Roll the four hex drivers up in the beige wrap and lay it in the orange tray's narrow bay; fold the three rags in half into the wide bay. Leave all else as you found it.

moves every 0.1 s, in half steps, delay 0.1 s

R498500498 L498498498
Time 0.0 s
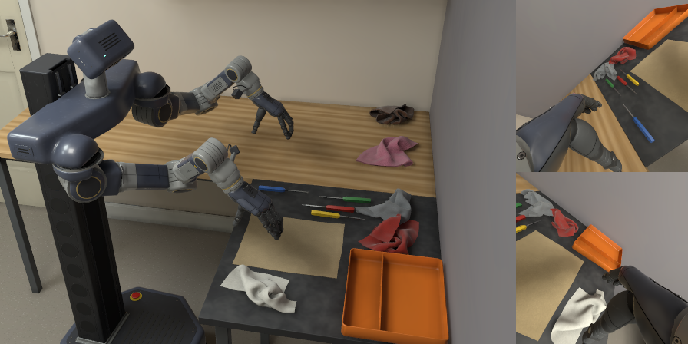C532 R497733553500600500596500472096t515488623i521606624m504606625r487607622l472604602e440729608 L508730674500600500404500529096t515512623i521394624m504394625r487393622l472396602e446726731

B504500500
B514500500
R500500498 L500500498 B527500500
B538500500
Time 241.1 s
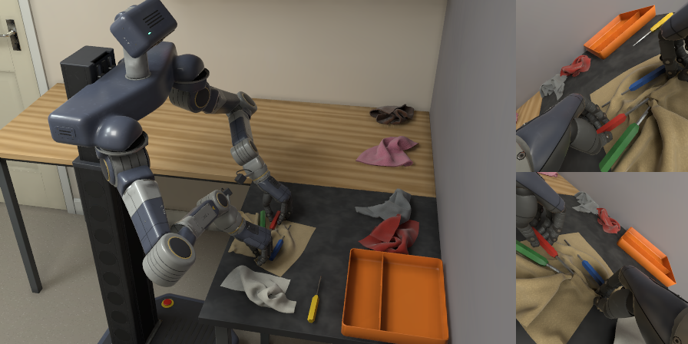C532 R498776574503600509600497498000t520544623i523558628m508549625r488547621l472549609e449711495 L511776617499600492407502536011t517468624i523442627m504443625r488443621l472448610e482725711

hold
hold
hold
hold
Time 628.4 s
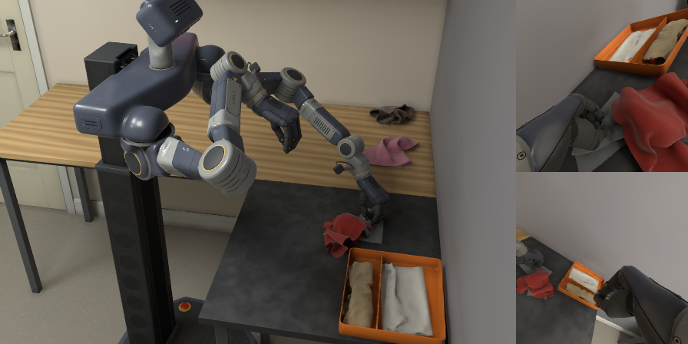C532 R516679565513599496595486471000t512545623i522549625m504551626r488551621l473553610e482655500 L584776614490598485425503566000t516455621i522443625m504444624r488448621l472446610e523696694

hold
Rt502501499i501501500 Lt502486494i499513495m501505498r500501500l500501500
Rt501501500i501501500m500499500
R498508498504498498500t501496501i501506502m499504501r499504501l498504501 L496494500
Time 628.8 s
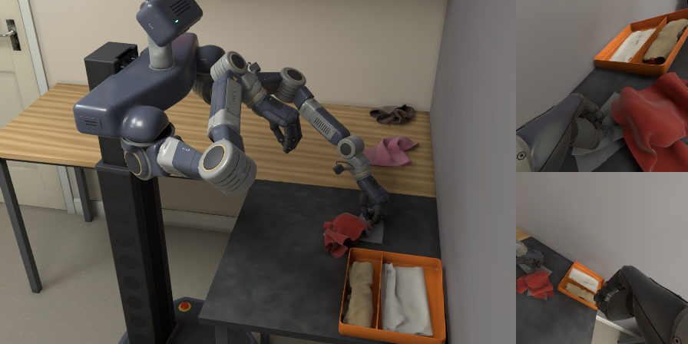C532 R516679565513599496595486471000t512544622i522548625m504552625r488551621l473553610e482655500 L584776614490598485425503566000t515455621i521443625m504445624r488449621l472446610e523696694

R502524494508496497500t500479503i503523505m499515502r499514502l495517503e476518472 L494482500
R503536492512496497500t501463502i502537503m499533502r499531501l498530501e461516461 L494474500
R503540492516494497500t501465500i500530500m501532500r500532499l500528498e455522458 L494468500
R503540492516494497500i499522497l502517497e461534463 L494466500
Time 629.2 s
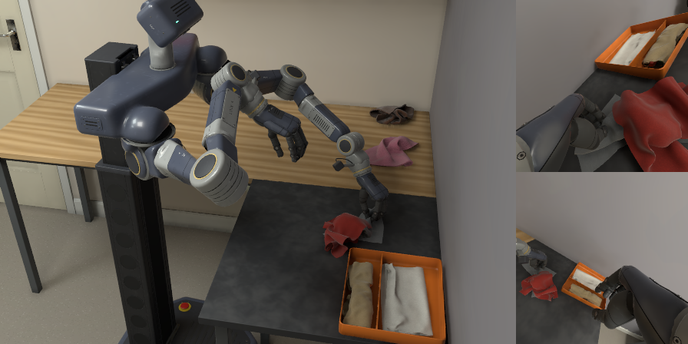C532 R517683564515599502595487473029t513525625i524569629m502568628r487567623l468571613e478658495 L583773614490598485425503566000t515455621i521443625m504445624r488449621l472447610e523694695

R505538492516496497500i498511497m501509498r501510499l503510497e469548466 L492468499
R506538494516496497500i498506498 L492468499
R506540494514496497500t501500500 L492464497
R504542494514496497500i499500499 L490462497
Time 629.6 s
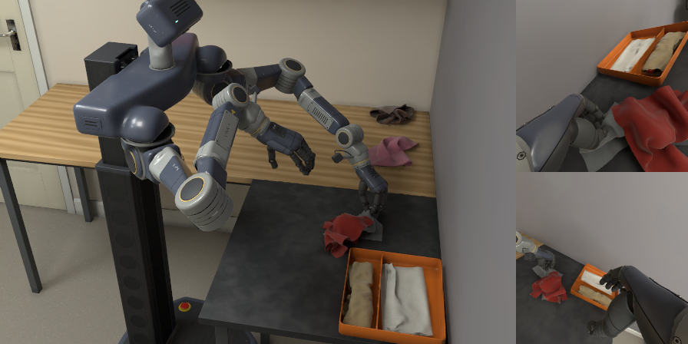C532 R519694563516597516596488475072t514503624i522590626m504590626r488589622l472591609e471667488 L582765614490598485425503566000t515455621i521443625m504445624r488449621l472447610e522689697

R504542496516496497500e471578484 L488460499500498500500e502466506
R504542496518496497500i500499499m500499499e469584490 L486458497498496498500
R506544496516496497500i500499500 L486456497498494498500
R506544498516496497500 L484456497
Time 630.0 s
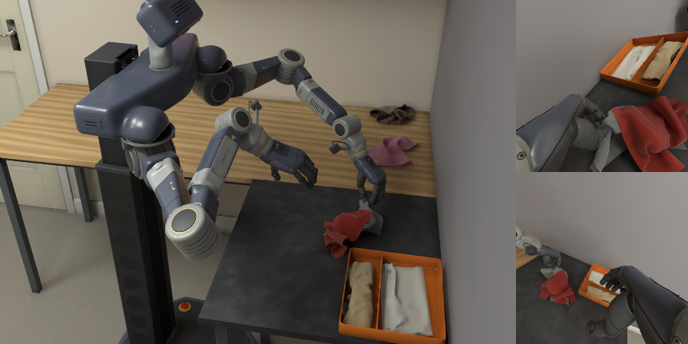C532 R521703563517594529597490477071t515504624i521589625m504589625r488590622l473591608e465683484 L580756613492598484423504564000t515455621i521443625m504445624r488449621l472447610e522682699

R506544498516496497500 L484456497500496500500
R506542498516496497500 L484454497498494498500
R506542498516496499500 L482454497498494498500
R506542498516496499500 L482454497498494500500e494462504
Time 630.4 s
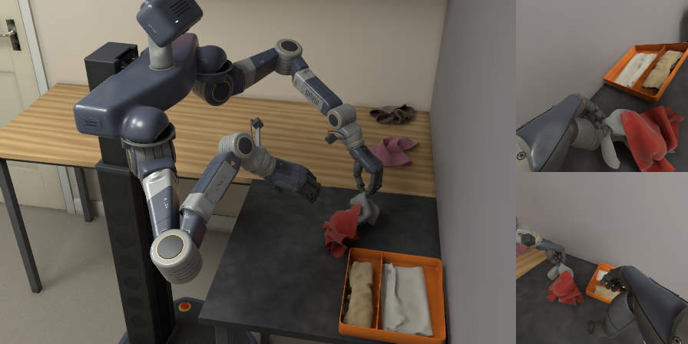C532 R523713563517590541597491479070t515504624i521589626m504589625r488590622l473591608e455699484 L577747612493598483421505561000t515455621i521443625m504445624r488449621l472447610e520674701

R506540500516496497500 L482454497498494500500
R506540500516496497500 L482456497498494498500
R506540498514496499500e455540515 L482458497500494498500
R506538500514498499500e461532513 L482458497500496498500e492480505
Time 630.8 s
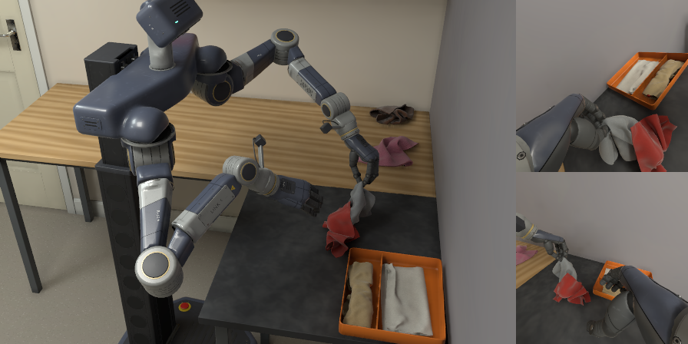C532 R525721563516584551598492481070t515504624i521589626m504589625r488590622l473591608e444712486 L574738612495598482419506558000t515455621i521443625m504445624r488449621l472447610e518666702

R508536501514498499500 L484458497498496498500e489498511
R508536501514496499500 L484458497e491512511
R508536503514496499500 L482458497498496500500e491514513
R508534505514498499500 L482458497498496498500e491506511
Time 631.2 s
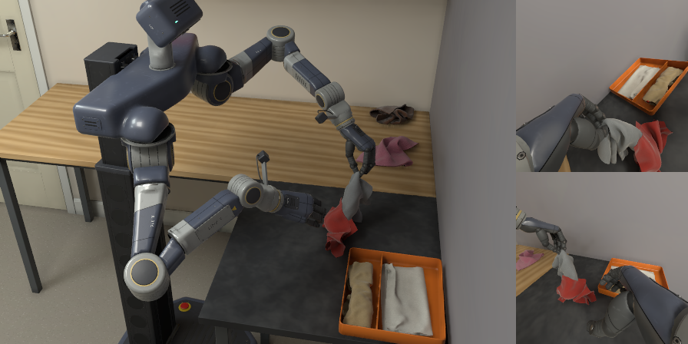C532 R527729564515578560598494483070t515504624i521589626m504589625r488590622l473591608e436719489 L570729611497598481417508555000t515455621i521443625m504445624r488449621l472447610e516664704

R508534505514498499500 L482458497498496498500e494500506
R508534503512498499500 L482460497500496498500e496506506
R508534505512496499500 L482460497500496498500e496504506
R510532505514496499500 L480458496498496498500
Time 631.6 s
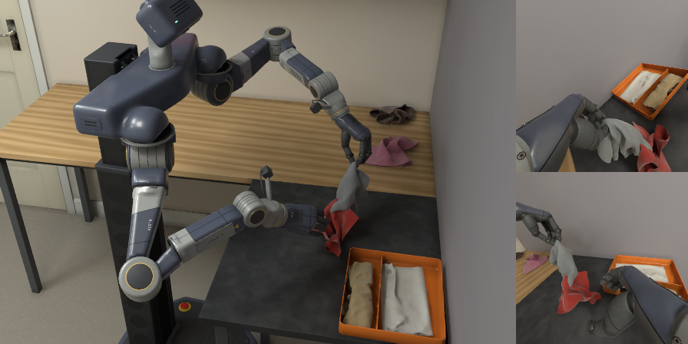C532 R529737565514571569599495485070t515504624i521589626m504589625r488590622l473591608e431724493 L567719610499598480415510552000t515455621i521443625m504445624r488449621l472447610e514665707

R510532507514498499500 L480458496498496498500e494492506
R507532509512498501500 L480460496498498498500e498506504
R510530507512498501500 L480460496498496498500e500504500
R509528509512498499500 L480460496e500502502
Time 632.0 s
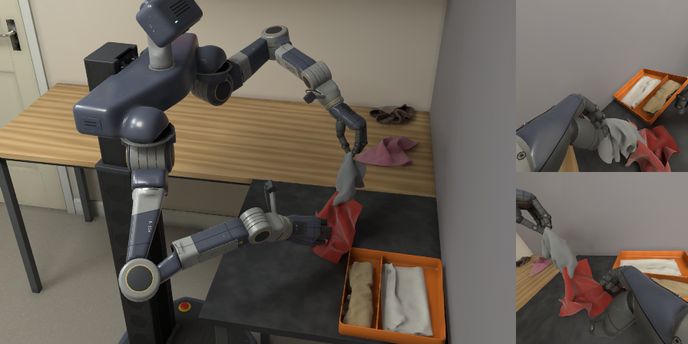C532 R532744567512563577599497487070t515504624i521589626m504589625r488590622l473591608e430726495 L563710609502598479414512549000t515455621i521443625m504445624r488449621l472447610e512665708

R509528509510496499500 L480460496498496498500e502508500
R506520506508498501500 L484470497e504510498
R502508502504500500500 L492486499e504508498
hold
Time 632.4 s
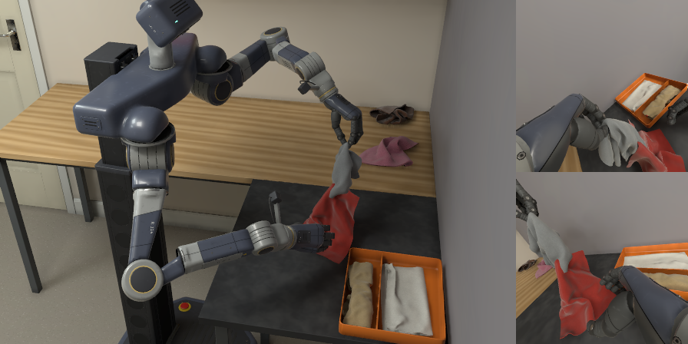C532 R534749569511557581599498488070t515504624i521589626m504589625r488590622l473591608e431728497 L560703609503597478413514547000t515455621i521443625m504445624r488449621l472447610e512666708

R498500500
hold
hold
hold
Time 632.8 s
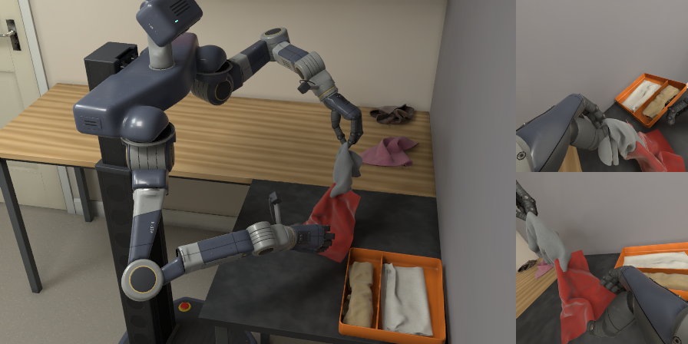C532 R534750569511557581599497488070t515504624i521589626m504589625r488590622l473591608e431728497 L560703609503597478413514547000t515455621i521443625m504445624r488449621l472447610e513666708

R498498502
hold
hold
hold
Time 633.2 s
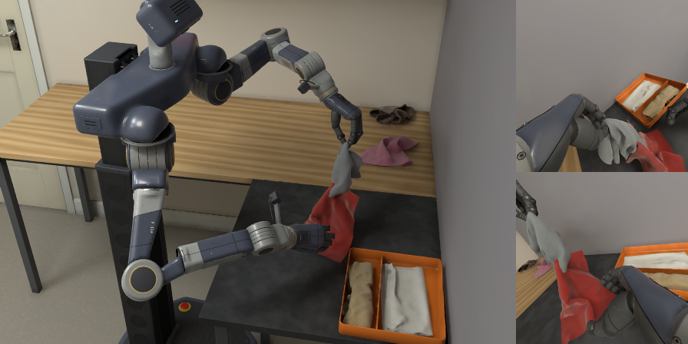C532 R534750569511557581599497488070t515504624i521589626m504589625r488590622l473591608e431728497 L560703609503597478413514547000t515455621i521443625m504445624r488449621l472447610e513666708

L498498500500500498500
hold
hold
hold
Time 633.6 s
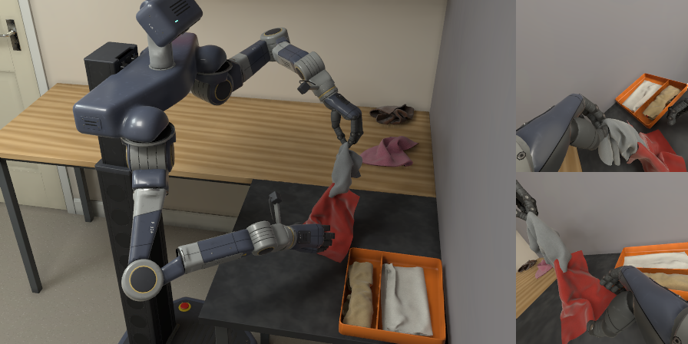C532 R534749569511557581599498488070t515504624i521589626m504589625r488590622l473591608e431728497 L560703609504597478413514547000t515455621i521443625m504445624r488449621l472447610e513666708

hold
hold
hold
hold
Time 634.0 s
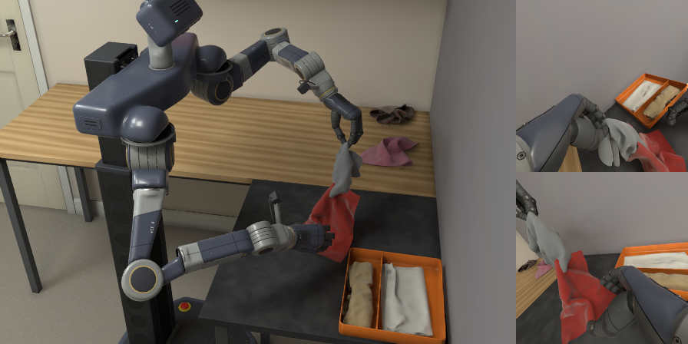C532 R534749569511557581599498488070t515504624i521589626m504589625r488590622l473591608e431728497 L560703609504597478413514547000t515455621i521443625m504445624r488449621l472447610e513666708

hold
hold
hold
hold
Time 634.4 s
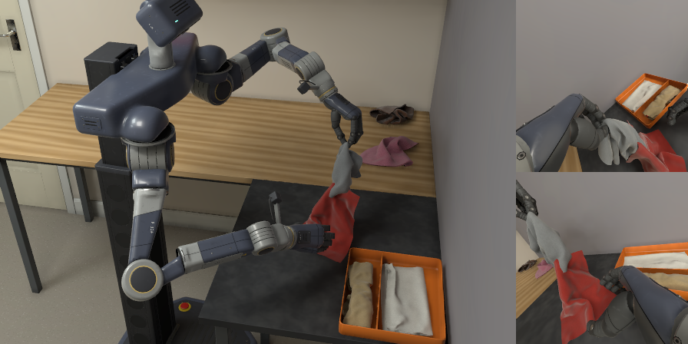C532 R534750569511557581599498488070t515504624i521589626m504589625r488590622l473591608e431728497 L560703609504597478413514547000t515455621i521443625m504445624r488449621l472447610e513666708

hold
hold
hold
hold
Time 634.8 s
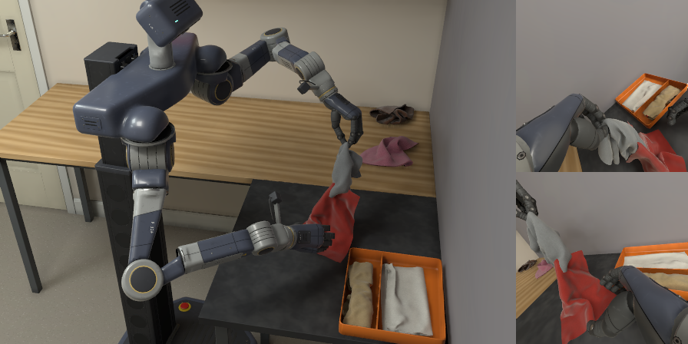C532 R534749569511557581599498488070t515504624i521589626m504589625r488590622l473591608e431728497 L560703609504597478413514547000t515455621i521443625m504445624r488449621l472447610e513666708

hold
hold
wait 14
R502492506504500500500t500497501i500504500m500504501r500504500l500503499 L498490502498504498500
R507488513508500499500t500491501i500510500m500510501r500510500l500509496 L498480502498508496500
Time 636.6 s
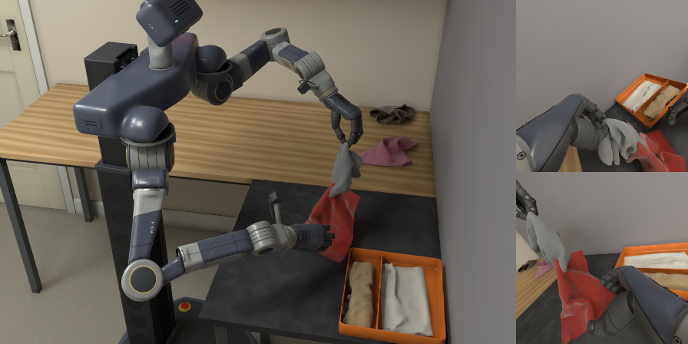C532 R534749569511557581599498488071t515503624i521589626m504589625r488590622l473591608e431728497 L560703609504597478413514548000t515455621i521443625m504445624r488449621l472447610e513666708

R511486515508500499500 L498476502496508496500
R511486513508502499500 L498478500496508496500
R511486515508502499500 L498478500496508496500
R511484515508502499500l499502499 L496478500496508496500
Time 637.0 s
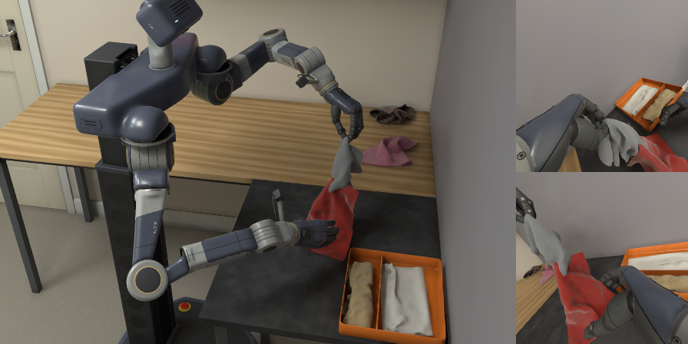C532 R536746572512552585599498487089t514495625i521599626m504599626r488599622l473598606e433730499 L560698609506597475417518553000t515455621i521443625m504445624r488449621l472447610e511667709

R509484515508500499500 L498478502496508496500
R509486515508500499500 L498478502496508496500
R511486513508502499500 L496478500498508496500
R511486513508502499500 L496478500498508496500e498496500
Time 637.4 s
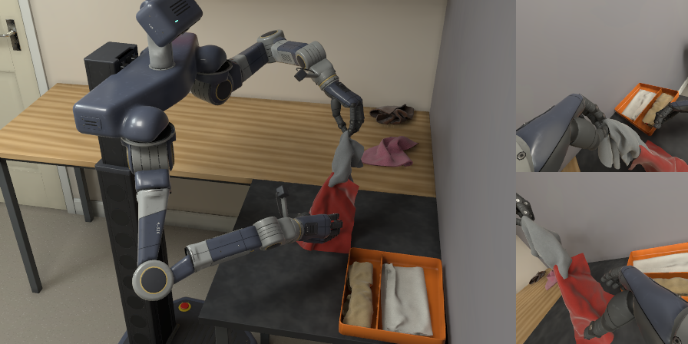C532 R539743576513546588599498487089t515495625i521599626m504599626r488599622l472598606e436731500 L560693609507596473421522557000t515455621i521443625m504445624r488449621l472447610e510669710

R511486513508502499500 L498478500496510496500e496498502
R511486515508502499500 L498478502496510496500e498506502
R511486515508502499500 L498478502496508496500
R509486515508502499500 L496480500496506496500
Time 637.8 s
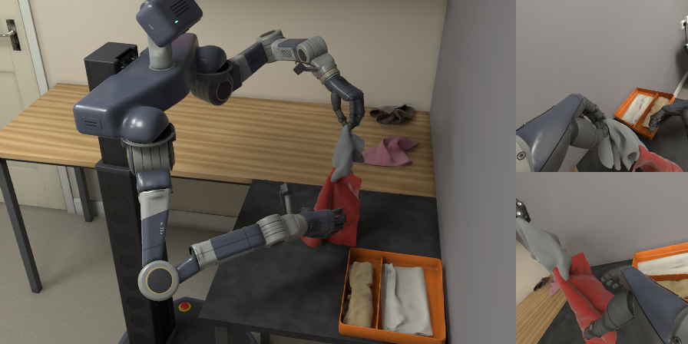C532 R542740579514541590599498486089t515495625i521599626m504599626r488599622l472598606e439733502 L560689609508595470426526562000t515455621i521443625m505445624r488449621l472447610e509669711

R503492508506500498500 L496486500498504498500
hold
R498498498
L498500500
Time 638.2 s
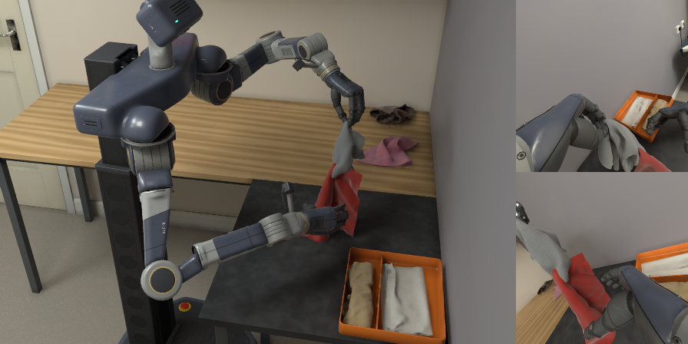C532 R543738580514538592599498485089t515495625i521599626m504599626r488599622l472598606e440734503 L560686609509595469428528563000t515455621i521443625m505445624r488449621l472447610e509670711

hold
hold
hold
hold
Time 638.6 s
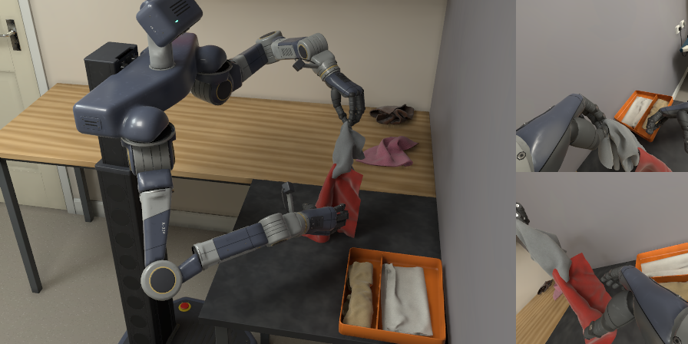C532 R543738580515538592599498485089t515495625i521599626m504599626r488599622l472598606e440734503 L560687609509595469428528563000t515455621i521443625m505445624r488449621l472447610e509670711

hold
hold
hold
hold
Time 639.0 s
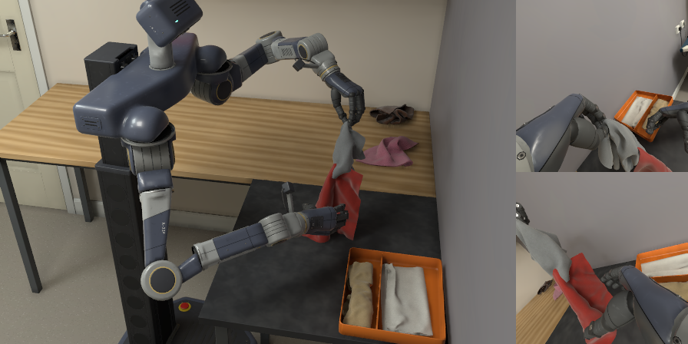C532 R543738580515538592599498485089t515495625i521599626m504599626r488599622l472598606e440734503 L560687609509595469428528563000t515455621i521443625m505445624r488449621l472447610e509670711

hold
hold
hold
hold
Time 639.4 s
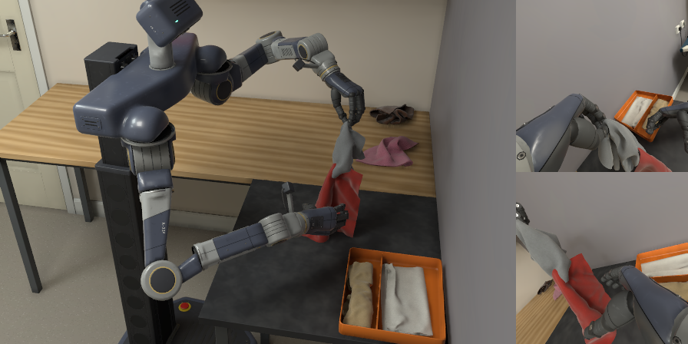C532 R543738580515538592599498485089t515495625i521599626m504599626r488599622l472598606e440734503 L560687609509595469428528563000t515455621i521443625m505445624r488449621l472447610e509670711

hold
hold
hold
hold
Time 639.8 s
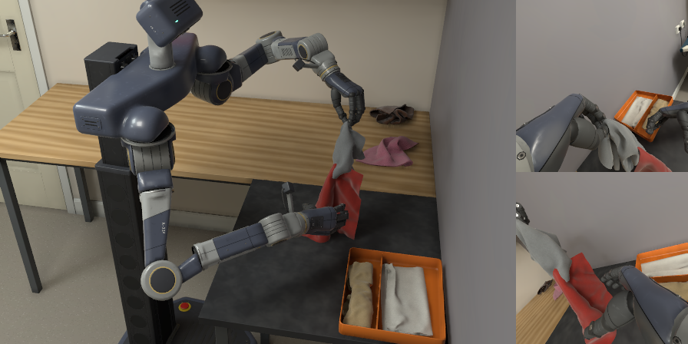C532 R543738580515538592599498485089t515495625i521599626m504599626r488599622l472598606e440734503 L560687609509595469428528563000t515455621i521443625m505445624r488449621l472447610e509670711

hold
hold
hold
hold
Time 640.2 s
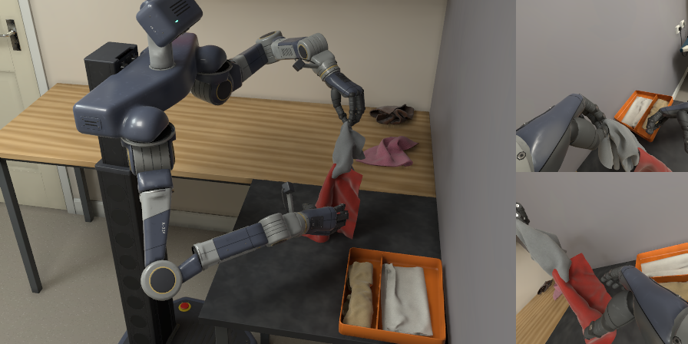C532 R543738580515538592599498485089t515495625i521599626m504599626r488599622l472598606e440734503 L560687609509595469428528563000t515455621i521443625m505445624r488449621l472447610e509670711

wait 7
R501498512502502500500i500498500m500499500r500498500l500497501
R506496525502504498500t500509500i500490500m500491500r500490500l500495502
R508494531502504498500t501502500i500499500m500500499r500495500l500498501
R508494529502504500500t501510501i500496501m500499500r500497500l499501500
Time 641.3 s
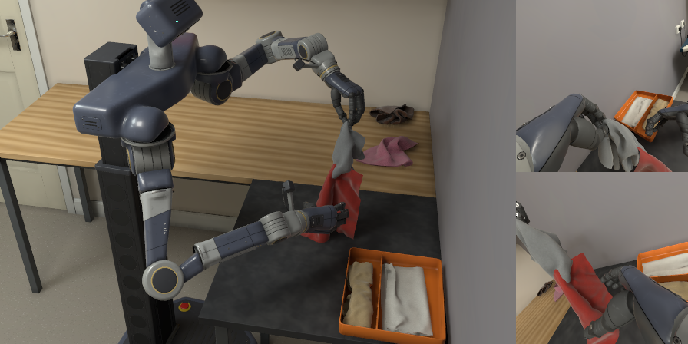C532 R544738583516537592599498484083t515497625i521595626m504596626r488596622l473593608e442735504 L560687609509595469428528563000t515455621i521443625m505445624r488449621l472447610e509670711

R508496529502504500500t500501499i500497500m500496500r500497500l499500500
R506498529502504498500i500498499m500495500l500498501
R506498527502504498500t500499499i500499499m500496500
R506496527502504500500t500501500
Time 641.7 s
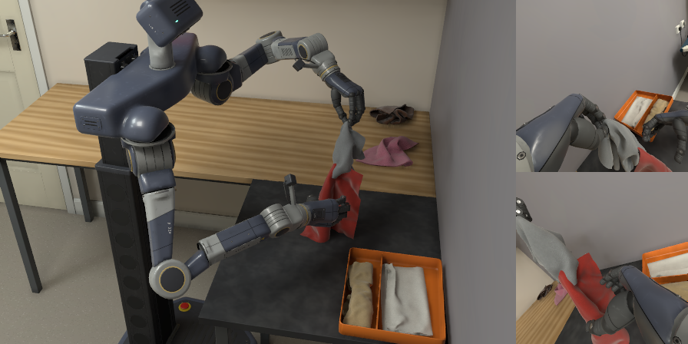C532 R547737589519535592598497481074t515502625i521591626m504591626r488590622l472592608e444738509 L560687609509595469428527563000t515455621i521443625m505445624r488449621l472447610e509670711

R506496527500504500500t500513500i500494500m500496499
R506498527t500502500i500498500m500499500
R506498527500502500500t500506500i500495500m500498500
R506498525t500495500i500502500m500501500
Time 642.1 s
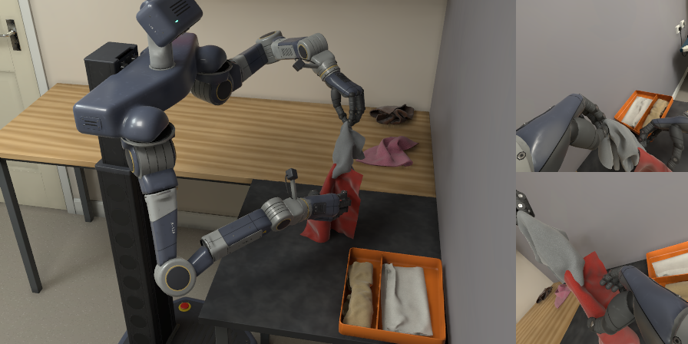C532 R548737595521535591598498479065t515509625i521588625m504589625r488590622l472591608e447741516 L560687609509595469428528563000t515455621i521443625m505445624r488449621l472447610e509670711

R506498525502502498500
R506498525502504498500e515508519
R506498525e515506519
R504498522500502500500e515504519
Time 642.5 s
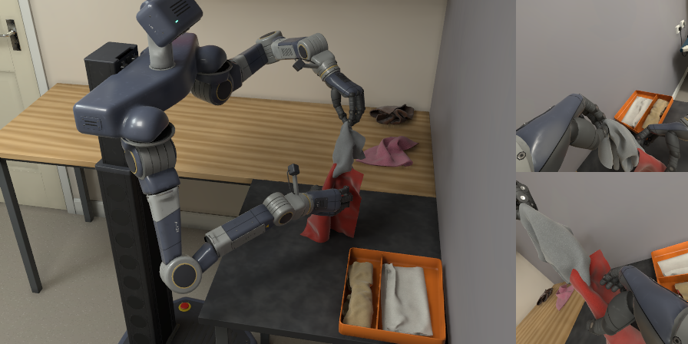C532 R550737601522534591597497477069t515505625i521589625m504589625r488590622l472591608e449743520 L560687609509595469428528563000t515455621i521443625m505445624r488449621l472447610e509670711

R501500514e509502511
Re504500504
hold
hold
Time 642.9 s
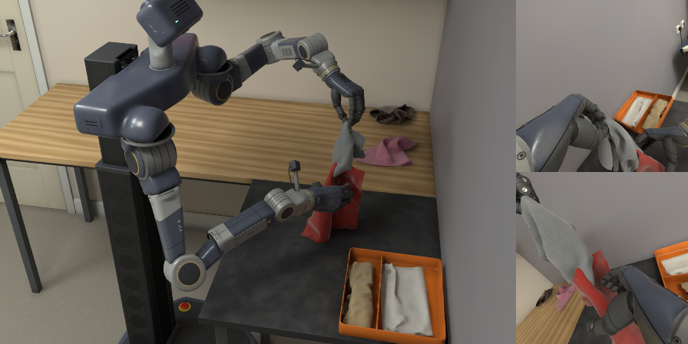C532 R552737604523534591597498476070t515504625i521589625m504589625r488590622l472591608e451744523 L560687609509595469428528563000t515455621i521443625m505445624r488449621l472447610e509670711

hold
hold
R498496498
hold
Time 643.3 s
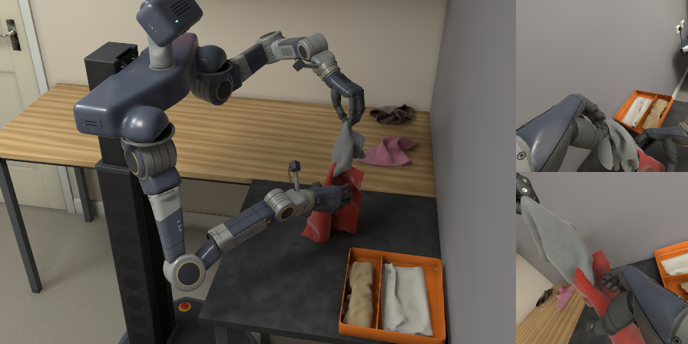C532 R552737604523534591597498476070t515504625i521589625m504589625r488590622l472591608e451744523 L560687609509595469428528563000t515455621i521443625m505445624r488449621l472447610e509670711

hold
hold
hold
Rt500503500i500495500m500495500r500496500l500495501
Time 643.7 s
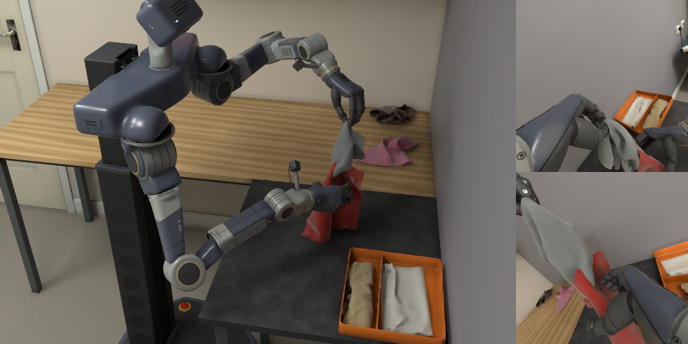C532 R552737604523534591597497476070t515504625i521589625m504589625r488590622l472591608e451744523 L560687609509595469428528563000t515455621i521443625m505445624r488449621l472447610e509670711

hold
Ri500495500m500495500r500496500l500495500
Rt500503500i500495500m500495500r500496500l500496500
Ri500495500m500495500r500495500l500496500
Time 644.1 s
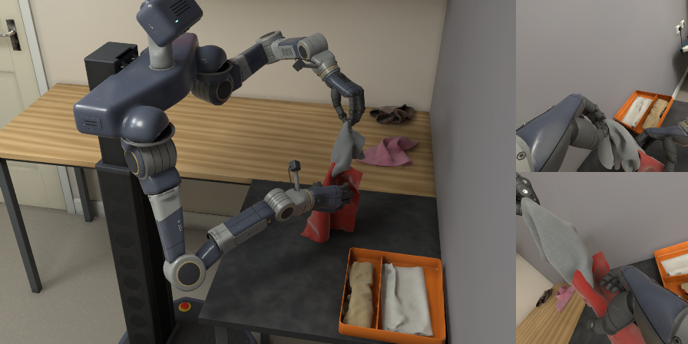C532 R552737604523534591597497476063t515507625i521584625m504584625r488586622l472586609e451744523 L560687609509595469428528563000t515455621i521443625m505445624r488449621l472447610e509670711

Rt500503500i500495500m500495500r500495500l500496500
Rt500503500i500495500m500495500r500495500l500496500
Rt500504500i500495500m500495500r500495500l500496500
Rt500504500i500495500m500495500r500495500l500496500
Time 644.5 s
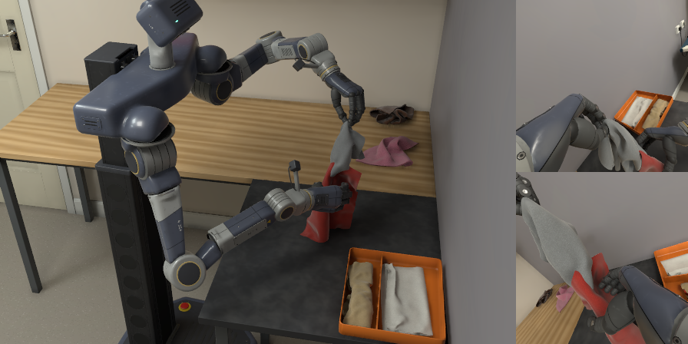C532 R552737604523534591597497476053t515510625i521578625m504578625r488580622l472580609e451744523 L560687609509595469428528563000t515455621i521443625m505445624r488449621l472447610e509670711

Rt500504500i500495500m500495500r500495500l500496500
Rt500505500i500495500m500495500r500494500l500496500
Rt500505500i500495500m500495500r500494500l500496500
Rt500506500i500495500m500495500r500494500l500496500
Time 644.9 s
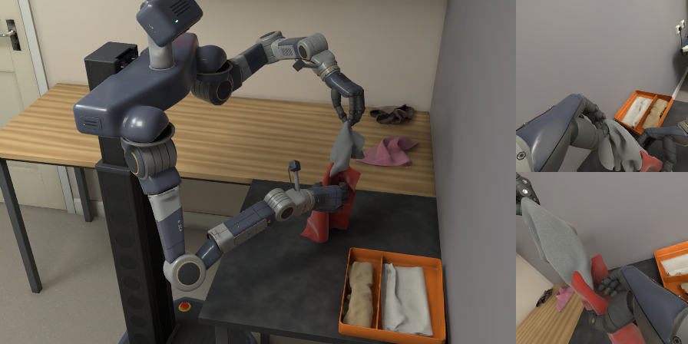C532 R552737604523534591597497476041t515515625i521572625m504572625r488573622l472575609e451744523 L560687609509595469428528563000t515455621i521443625m505445624r488449621l472447610e509670711

Rt500506500i500495500m500495500r500494500l500495500
Rt500506500i500495500m500495500r500494500l500495500
Rt500506500i500495500m500495500r500494500l500495500
Rt500506500i500495500m500495500r500494500l500494500
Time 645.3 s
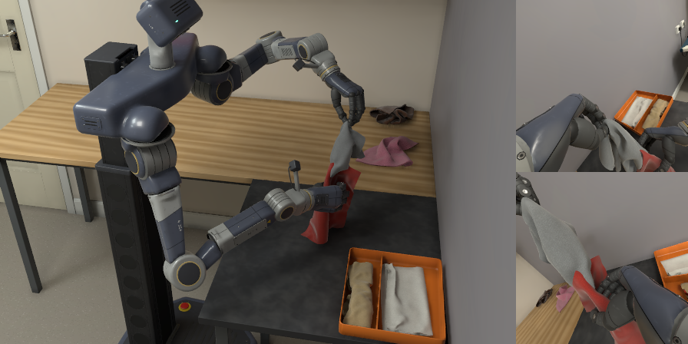C532 R552737604523534591597497476028t515522625i521565625m504565625r488565622l472569609e451744523 L560687609509595469428528563000t515455621i521443625m505445624r488449621l472447610e509670711

Rt500506500i500495500m500495500r500494500l500494500
Rt500506500i500495500m500495500r500494500l500494500
Rt500506500i500494500m500495500r500494500l500494500
Rt500506500i500494500m500495500r500494499l500494500
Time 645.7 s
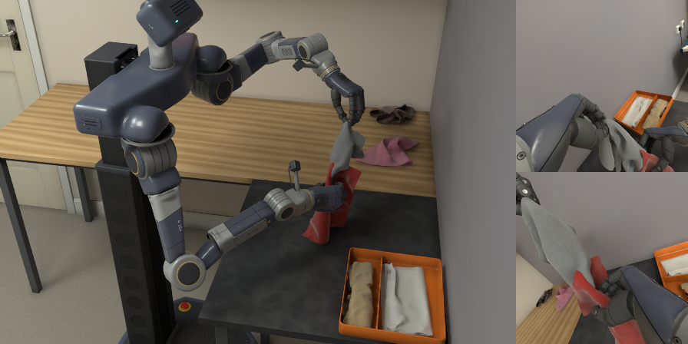C532 R552737604523534591597497476014t515530625i521559626m504559625r488557622l472562609e451744523 L560687609509595469428528563000t515455621i521443625m505445624r488449621l472447610e509670711

Rt500506500i500494500m500495500r500494499l501494500
Rt500507500i500494500m500495500r500495500l501494500
Rt500507500i500494499m500495500r500496500l500494500
Rt500507500i500494499m500494500r500497500l500495500
